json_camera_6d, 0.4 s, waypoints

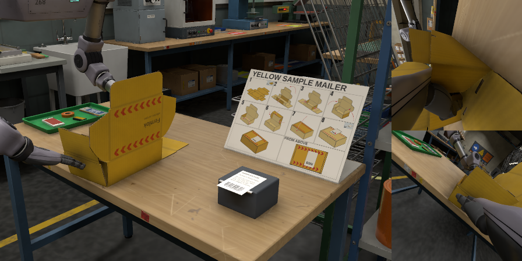R -406 148 1107, 4 92 40, 58 -34 74, 27, tips 56 104 74, 30 143 96, 5 149 106, -20 145 98, -44 122 85. L -170 74 1352, 60 80 -8, 52 -31 80, 0, tips 16 -42 122, 21 -55 124, 5 -52 124, -11 -51 122, -29 -52 109. Base. Camera 1342, 0 -94 -33
{"right": {"position": [-0.406, 0.148, 1.107], "rotation": [-0.815, -0.200, 0.545, 0.579, -0.345, 0.739], "gripper": 0.027, "thumb": [0.056, 0.104, 0.074], "index": [0.030, 0.143, 0.096], "middle": [0.005, 0.149, 0.106], "ring": [-0.020, 0.145, 0.098], "little": [-0.044, 0.122, 0.085]}, "left": {"position": [-0.170, 0.074, 1.352], "rotation": [-0.614, 0.516, 0.597, 0.515, -0.310, 0.799], "gripper": 0.000, "thumb": [0.016, -0.042, 0.122], "index": [0.021, -0.055, 0.124], "middle": [0.005, -0.052, 0.124], "ring": [-0.011, -0.051, 0.122], "little": [-0.029, -0.052, 0.109]}, "base": [0.000, 0.000, 0.000]}

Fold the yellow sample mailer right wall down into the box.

{"right": {"position": [-0.403, 0.085, 1.088], "rotation": [-0.815, -0.205, 0.543, 0.579, -0.235, 0.781], "gripper": 0.030, "thumb": [0.056, 0.104, 0.074], "index": [0.030, 0.143, 0.096], "middle": [0.005, 0.155, 0.101], "ring": [-0.020, 0.145, 0.098], "little": [-0.045, 0.122, 0.085]}, "left": {"position": [-0.170, 0.082, 1.356], "rotation": [-0.606, 0.518, 0.604, 0.520, -0.317, 0.793], "gripper": 0.000, "thumb": [0.019, -0.066, 0.110], "index": [0.020, -0.040, 0.118], "middle": [0.005, -0.046, 0.121], "ring": [-0.011, -0.051, 0.121], "little": [-0.029, -0.052, 0.109]}, "base": [0.000, 0.000, 0.000]}
